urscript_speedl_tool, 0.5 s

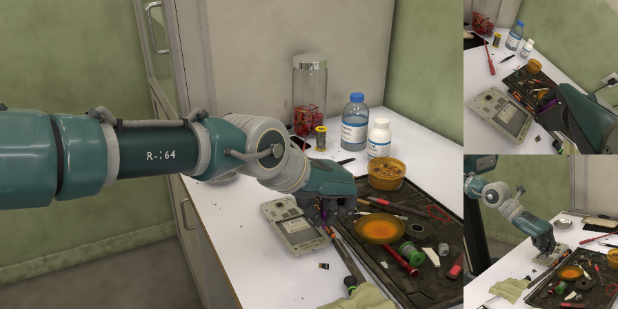R 108 391 480, 10 99 11, 88 -14 45, 0, tips 16 41 124, 24 55 126, 6 55 125, -10 41 62, -21 40 56. Camera 447, -4 49 87, 100 8 0

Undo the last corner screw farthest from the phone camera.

speedl(in_tool([-0.005, 0.001, 0.001, 0.06, 0.13, -1.02]), a=5)
rq_move(254)
set_thumb([0.000, 0.000, 0.000])
set_index([0.000, 0.000, 0.000])
set_middle([0.000, 0.000, 0.000])
set_ring([0.000, 0.000, 0.000])
set_little([0.000, 0.000, 0.000])
